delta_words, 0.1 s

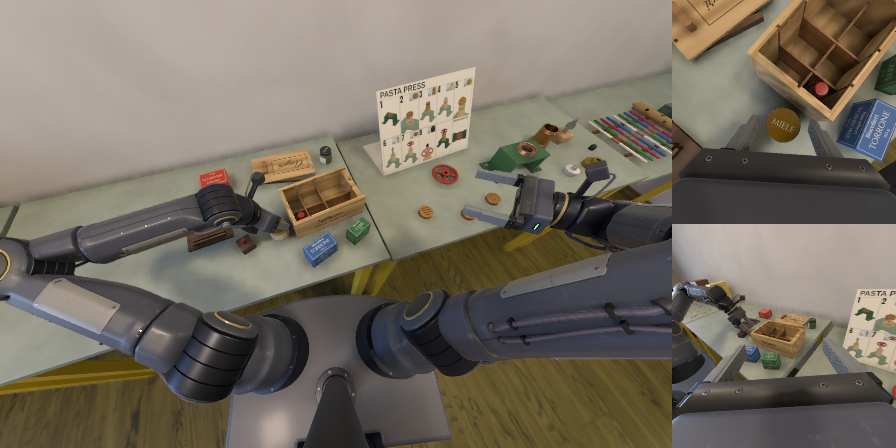R 299 375 301, -84 21 49, 52 6 85, 110. L -183 567 345, 22 90 39, 87 0 -49, 71. Base. Camera 650, 0 86 51, 100 0 0

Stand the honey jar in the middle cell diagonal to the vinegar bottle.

R right 0 tipaway 0 L down 13 B500500500
